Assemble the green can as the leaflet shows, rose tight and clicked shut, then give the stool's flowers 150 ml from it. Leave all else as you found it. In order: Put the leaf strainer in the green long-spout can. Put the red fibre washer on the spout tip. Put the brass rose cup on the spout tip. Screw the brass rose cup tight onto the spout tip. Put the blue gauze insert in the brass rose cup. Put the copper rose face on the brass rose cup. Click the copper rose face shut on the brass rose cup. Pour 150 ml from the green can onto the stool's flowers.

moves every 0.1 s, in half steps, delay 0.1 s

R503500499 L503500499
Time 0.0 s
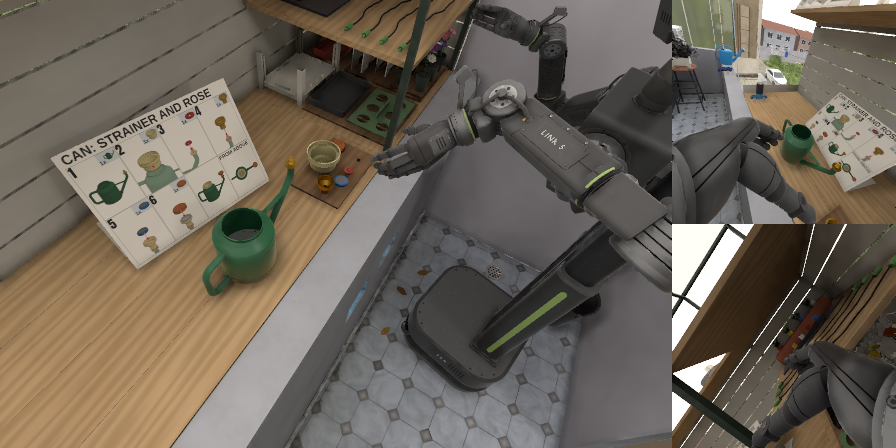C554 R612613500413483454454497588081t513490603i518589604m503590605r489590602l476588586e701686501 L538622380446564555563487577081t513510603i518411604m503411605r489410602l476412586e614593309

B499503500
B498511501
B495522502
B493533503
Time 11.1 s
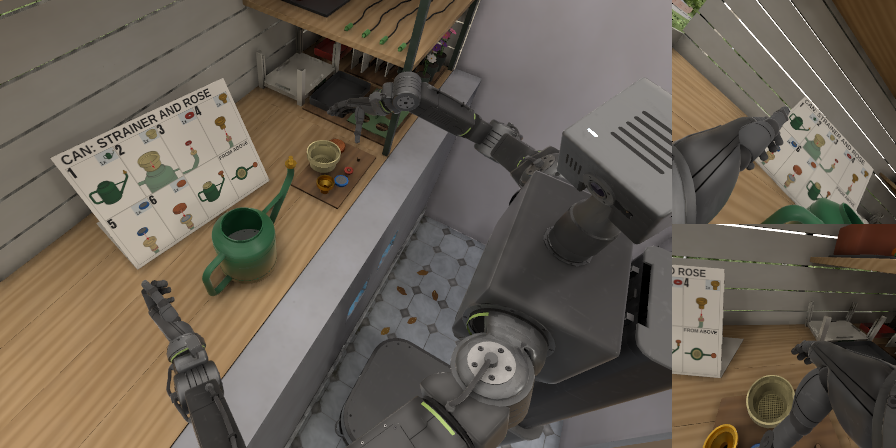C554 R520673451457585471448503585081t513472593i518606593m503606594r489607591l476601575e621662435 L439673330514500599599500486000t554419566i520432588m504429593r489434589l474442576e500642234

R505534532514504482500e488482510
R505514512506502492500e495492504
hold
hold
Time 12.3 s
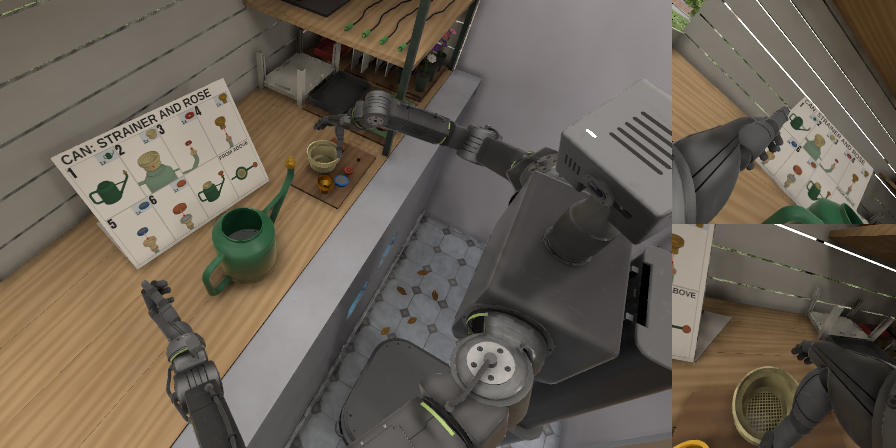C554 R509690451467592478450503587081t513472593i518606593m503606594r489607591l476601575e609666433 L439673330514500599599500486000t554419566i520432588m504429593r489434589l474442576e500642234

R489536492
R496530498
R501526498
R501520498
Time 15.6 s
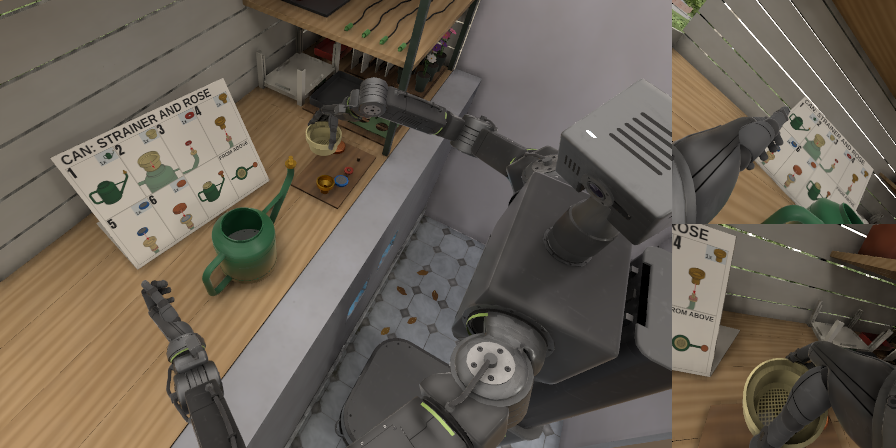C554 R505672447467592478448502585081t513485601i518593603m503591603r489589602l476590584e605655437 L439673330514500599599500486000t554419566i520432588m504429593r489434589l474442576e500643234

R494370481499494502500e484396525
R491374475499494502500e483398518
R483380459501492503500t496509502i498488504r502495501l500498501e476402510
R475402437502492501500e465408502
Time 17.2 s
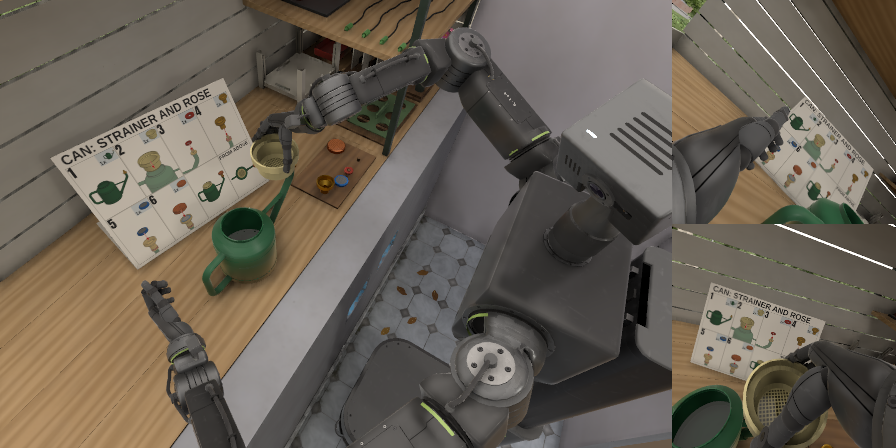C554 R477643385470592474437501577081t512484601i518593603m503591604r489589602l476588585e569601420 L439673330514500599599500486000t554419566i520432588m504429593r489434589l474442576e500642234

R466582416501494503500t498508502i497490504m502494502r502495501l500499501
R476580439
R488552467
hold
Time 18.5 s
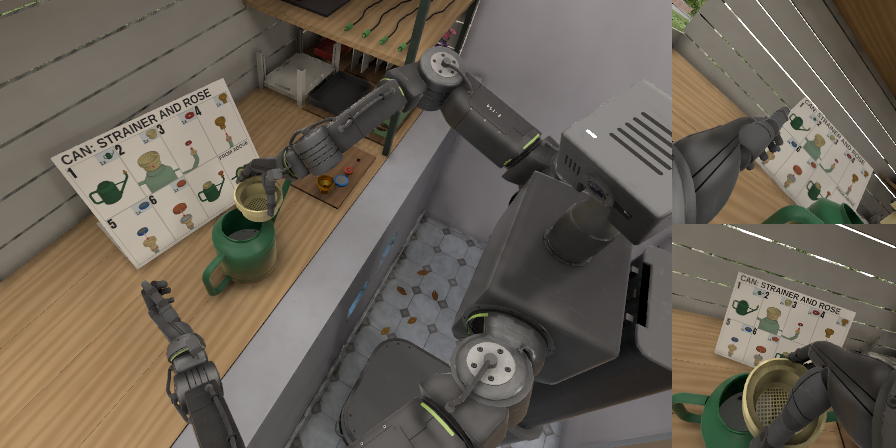C554 R472656372469592474435500576081t513484601i518593603m504591604r489589603l476587586e560607413 L439673330514500599599500486000t554419566i520432588m504429593r489434589l474442576e500642234

Rt498507501m500494501r502494501l500501499
Rl500504498
R499500497
R484504487e485500481
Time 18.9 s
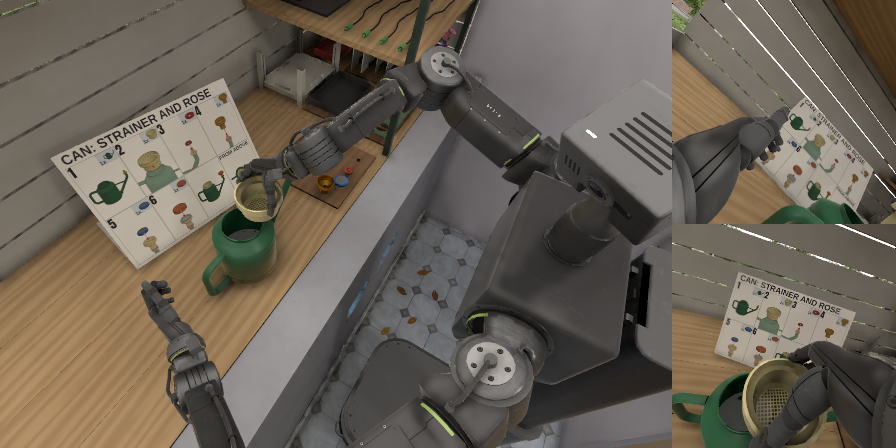C554 R472656372469592474435500576081t513484600i518592603m503591605r490589603l476590584e560607413 L439673330514500599599500486000t554419566i520432588m504429593r489434589l474442576e500642234

R467508473t497507502l500498501e471506464
R458512464498500499500e466512457
R458512464e468516458
R469512472t497508502i498492503m501495501l500501499e475514466
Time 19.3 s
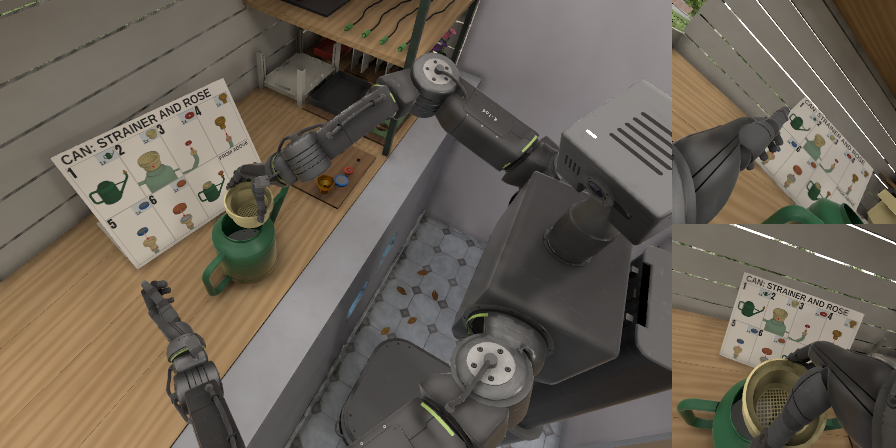C554 R465657367470592473434501576081t513483600i518592603m503590605r490589603l476588585e555609406 L439673330514500599599500486000t554419566i520432588m504429593r489434589l474442576e500642234

R482514483e483512477
R493522492e490510488
R499532497
R503538499
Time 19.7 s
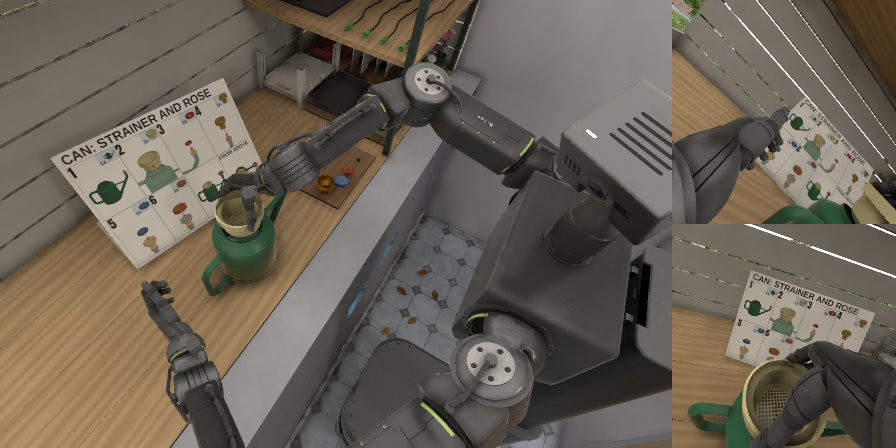C554 R462661365470592473434501576081t513483600i518592603m503590605r490589603l476589584e552611403 L439673330514500599599500486000t554419566i520432588m504429593r489434589l474442576e500642234

R503540499499500502500
R503540499
R503536499
R504524500
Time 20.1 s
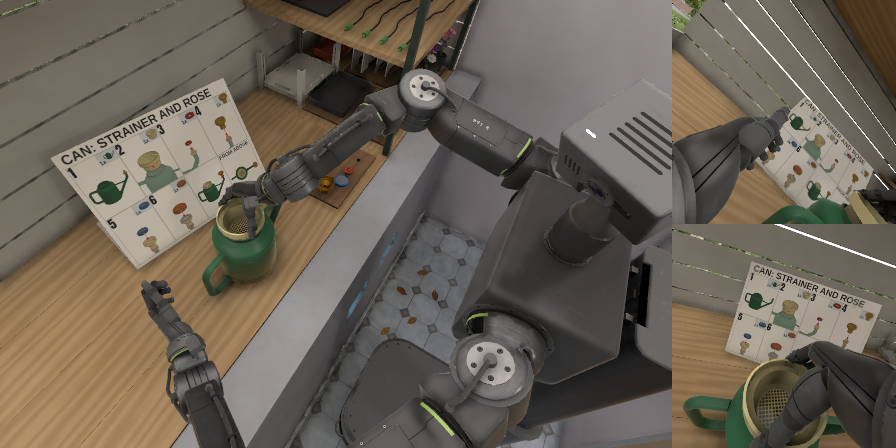C554 R462668365470591473434501576081t512484600i518592603m503591605r490589603l476589584e551615404 L439673330514500599599500486000t554419566i520432588m504429593r489434589l474442576e500642234

R504514500t501506502i499494502m501496500r501495501l500501500
Rt500502501i500498501m500499500r500498500
Rt500499500i500501500m500501500r500501500
Rt499499499i499501499m500501499r500502499l500500499
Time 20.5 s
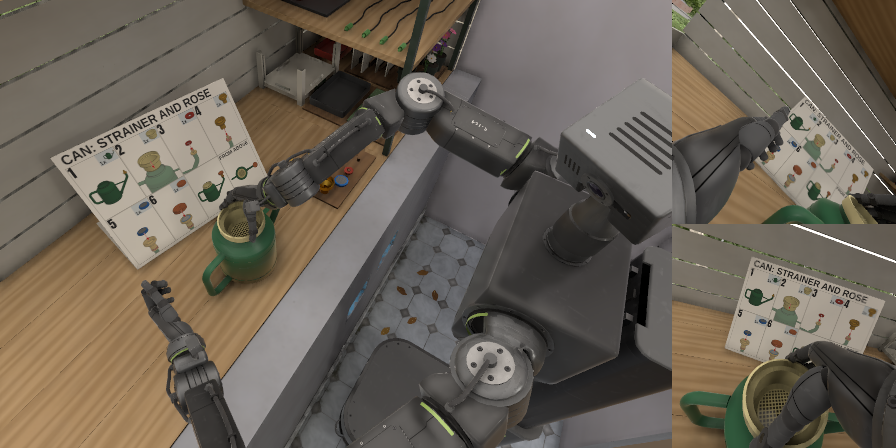C554 R462670365470591473434501575081t513483600i518593603m503592604r489590602l476590584e551616404 L439673330514500599599500486000t554419566i520432588m504429593r489434589l474442576e500642234

Rt499498499i499502499m500502499r500502499l500501499
R503500499t499498498i499502498m500502498r500502499l500503498
Rt500496497i500507495m500507496r501507496l500506495
Rt500491493i500513489m500511492r501513492l499510491
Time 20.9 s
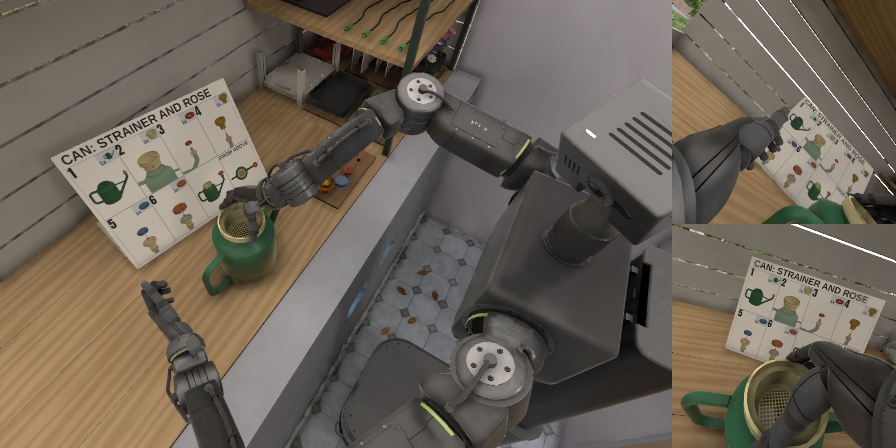C554 R462670365470591473434501575081t512480598i517595602m503595602r489594600l477592583e551616404 L439673330514500599599500486000t554419566i520432588m504429593r489434589l474442576e500642234

Rt500494495i500512490
Rt501497498i500505495r500507495l499507494
Rl499505495
hold
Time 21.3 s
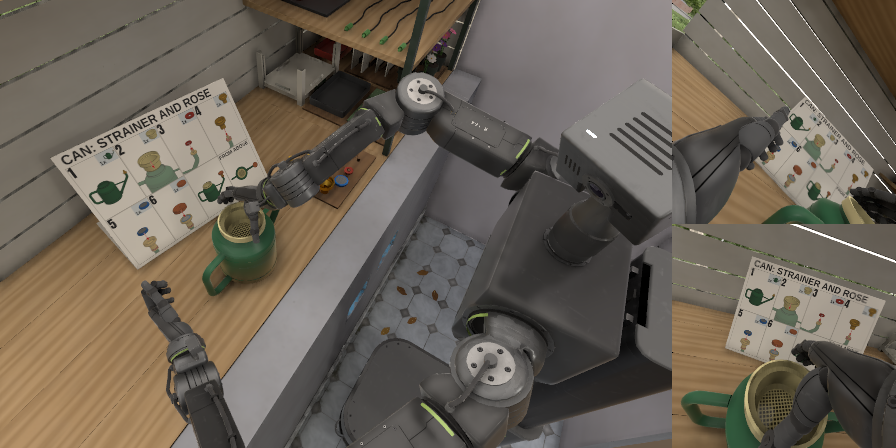C554 R462670365470591473434501576081t513474594i518605594m503604595r490605593l476599577e551616404 L439673330514500599599500486000t554419566i520432588m504429593r489434589l474442576e500642234

R502496501t500501501i500498502m500498502r500496502l500497503
R504478502t500506504i500493505m500493506r500491506l500491507
R507454504t500512507i500487508m500489508r500488508l500489508
R524434522i500487508m500488507r500489507l500496503e523460524
R543424546500502500500t500508504i500494503m500494503r500495503l500497503e542450545
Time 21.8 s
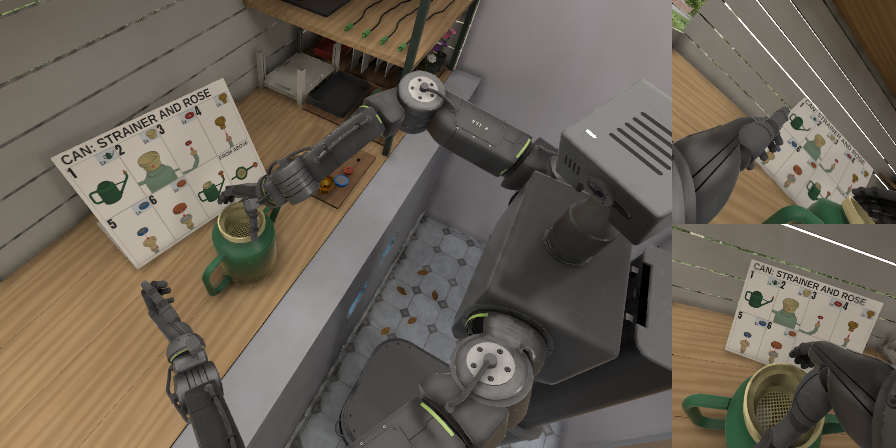C554 R462665365469591473434501576081t513482599i518596600m503596602r490595600l476590584e553613405 L439673330514500599599500486000t554419566i520432588m504429593r489434589l474442576e500642234

R562430570499504502500t500504502i500495502m500495502r500497502e562452567
R575442584499506502500i500498501m501500500e575460576
R584464593t500499499i500495503m500496502e584474581
R589480597500504500500t500499500i500500501m500499501
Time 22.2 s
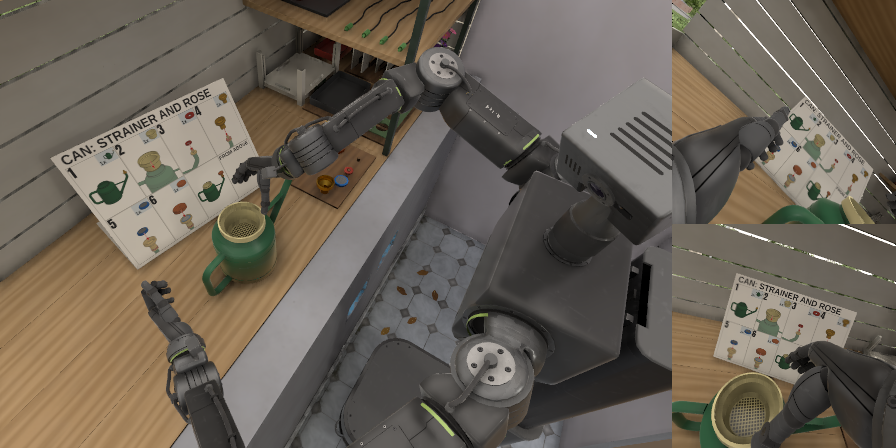C554 R473653377467591473436500577081t513488602i517590604m503591604r490591602l476588586e565605417 L439673330514500599599500486000t554419566i520432588m504429593r489434589l474442576e500642234

R592494599498504499500t500502501i500499500m499500500
R592500599498506499500t500510503i500497501m500499500
R591506601498506499500t500503501i500501500m501500500e606510568
R591512601500506500500t500506502i500498501m501498501e611512560
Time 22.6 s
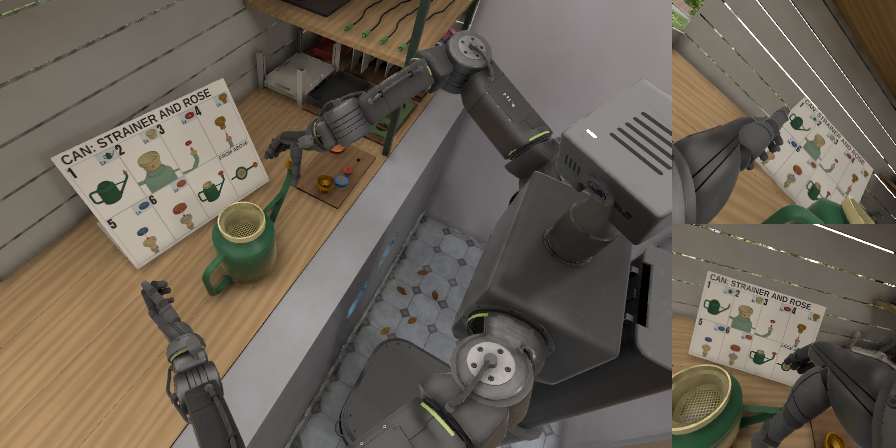C554 R488652394466590474439500579081t513492604i517587605m503589605r490590603l476588586e582606431 L439673330514500599599500486000t554419566i520432588m504429593r489434589l474442576e500642234

R590524598t500497499i500502499m500501500e610522552
R588538595500504500500e609536547
R583554590500506500500e604544540
R579566585497506501500e598548530
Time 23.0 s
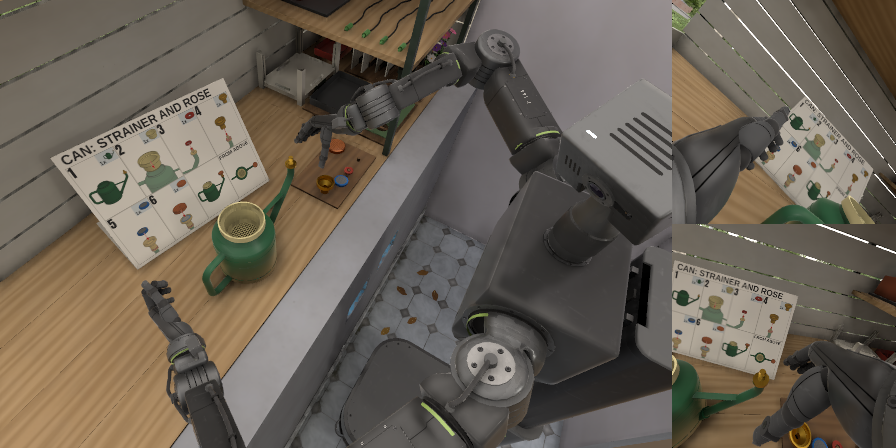C554 R503656411465590475441500581081t513491603i517586605m503590605r490590603l476588586e601611439 L439673330514500599599500486000t554419566i520432588m504429593r489434589l474442576e500642234

R578572583497506501500t500499500e595548521
R576574582e594546514
R576574582500506500500e591544508
R576574582500506500500e588542502
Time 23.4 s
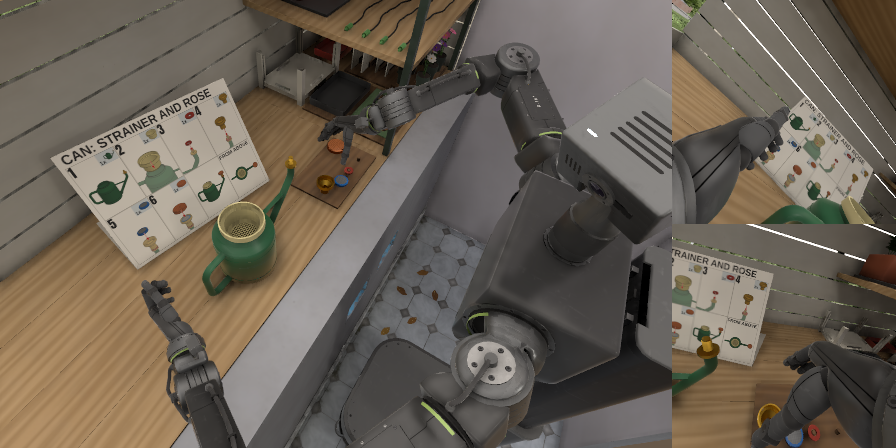C554 R516668426463589475443500582081t513489603i517586605m503590605r490590603l476588586e618619443 L439673330514500599599500486000t554419566i520432588m504429593r489434589l474442576e500642234

R576572582499506502500e586542496
R576572582499504502500e580534491
R575574584499506502500
R571570579
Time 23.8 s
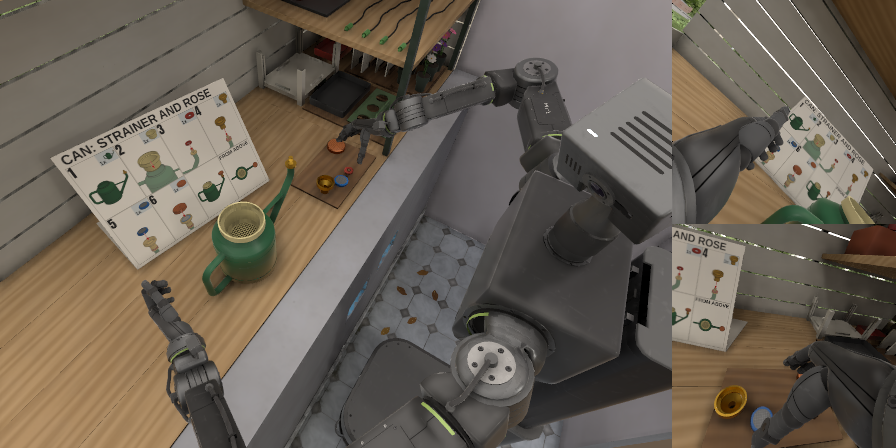C554 R529681440462589475446500584081t513489603i517586605m503590605r490590603l476588586e633626441 L439673330514500599599500486000t554419566i520432588m504429593r489434589l474442576e500642234

R550548554
R527524526
hold
hold
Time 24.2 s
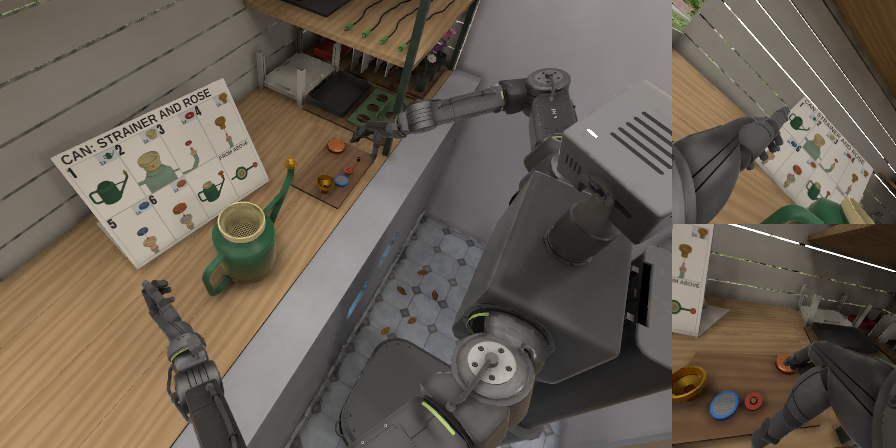C554 R537689449461589476447500585081t513489603i517586605m503590605r490590603l476588586e638628440 L439673330514500599599500486000t554419566i520432588m504429593r489434589l474442576e500643234

hold
R503500499
hold
Ri500503499m500499500
Ri499503499m500485499r499495501l501499501
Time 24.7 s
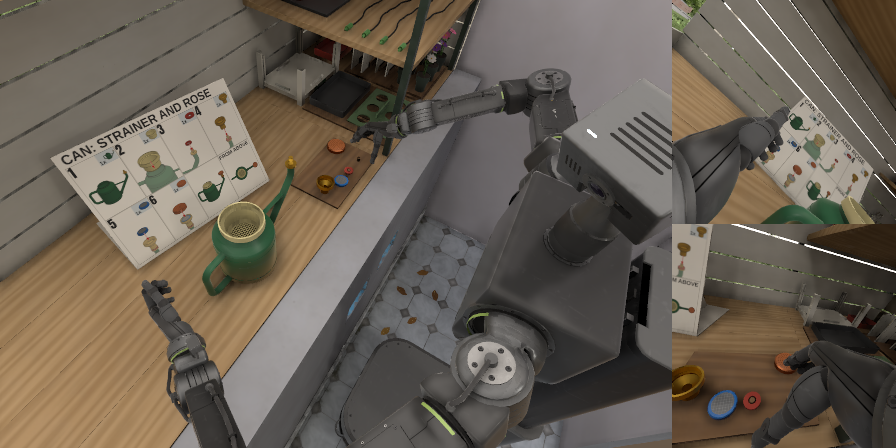C554 R537689449461589476447500585081t513489603i517586605m503590605r490590603l476588586e639628440 L439673330514500599599500486000t554419566i520432588m504429593r489434589l474442576e500643234

Ri497503499m500460487r500469497l502484506
Ri496502499m501454471r501446476l505457500
Rm502465461r502453458l506447477
Rm502485470r501476458l504462460
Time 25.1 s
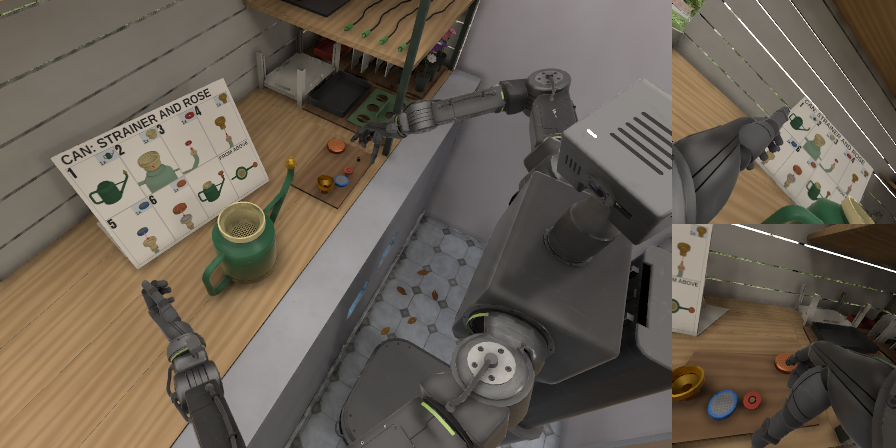C554 R537689449461589476447500585063t513489603i514589604m504541578r491538581l481544586e639628440 L439673330514500599599500486000t554419566i520432588m504429593r489434589l474442576e500643234

Ri499500500l501487466
Rl500500485
Rl500502495
R499504497t500510501i500495501r500500498l500501497
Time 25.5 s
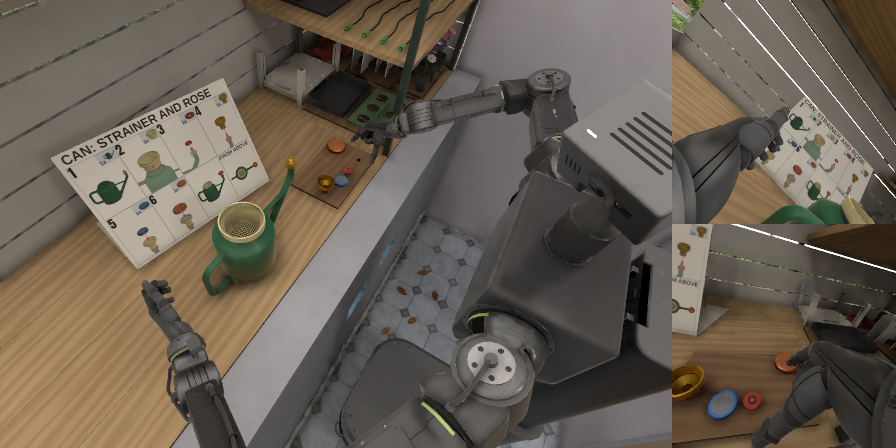C554 R537689449461589476447500585061t513489603i513589604m505537563r491534557l482532553e639628440 L439673330514500599599500486000t554419566i520432588m504429593r489434589l474442576e500643234

R496510495t500516501i500489501
R490516493t500515501i500489501
R489520492t500512500i500488500
R489520492t500506500i500487500
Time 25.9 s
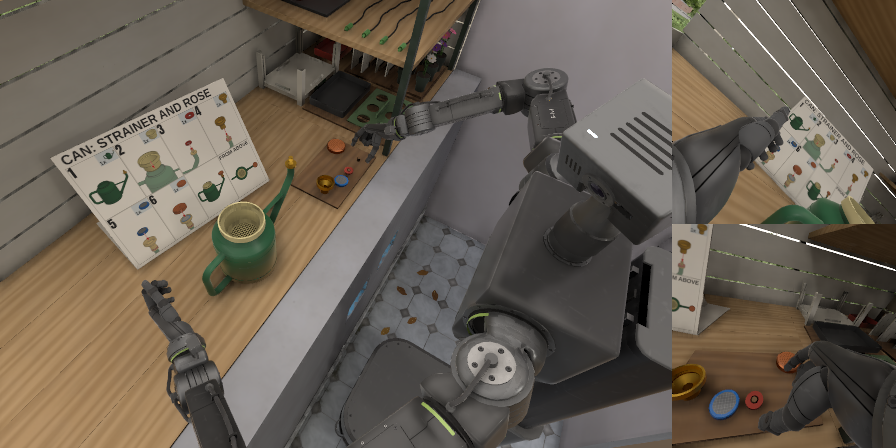C554 R535691448461589476447500585038t513506605i513576605m505537563r491534555l482533550e636628441 L439673330514500599599500486000t554419566i520432588m504429593r489434589l474442576e500643234

R489520492t500507500i500493500
R489520492i500495500
R489520492i500497500m500500499l501500499
R489520492t500504500i500495500m500500497r500500498l501500498
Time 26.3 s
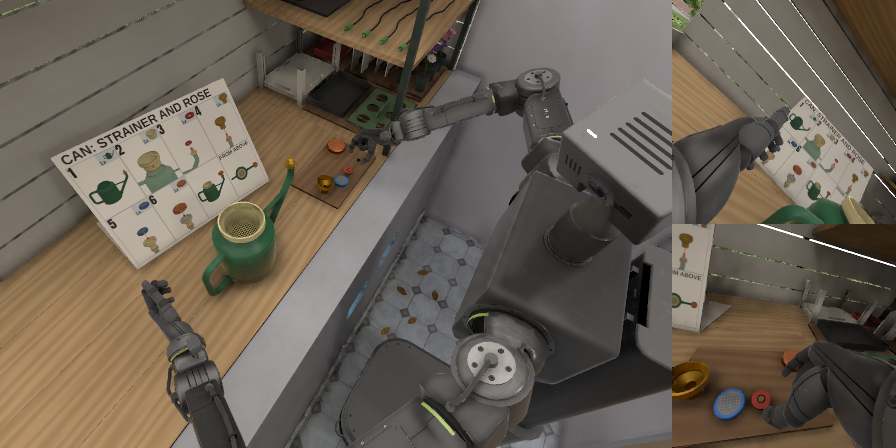C554 R533695447461589476447500585027t513512605i513567605m505537563r491534555l482533550e633629441 L439673330514500599599500486000t554419566i520432588m504429593r489434589l474442576e500643234

R489520492t500499500i500499500m500499500r500500501l501500500
R489520492t500504500i500495500m500499500r501500500l500501500
R489520492t500499500i500501500m500500501r500500501l500500501
R490520493
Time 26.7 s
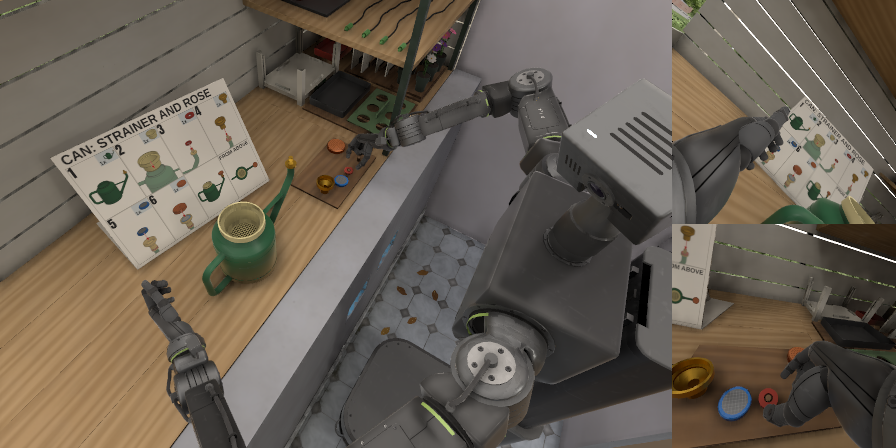C554 R530698446461589476447500585023t513515605i513563605m505536562r492534555l482533550e629630442 L439673330514500599599500486000t554419566i520432588m504429593r489434589l474442576e500643234

R492524494
R494526494
R497528496
R501526498
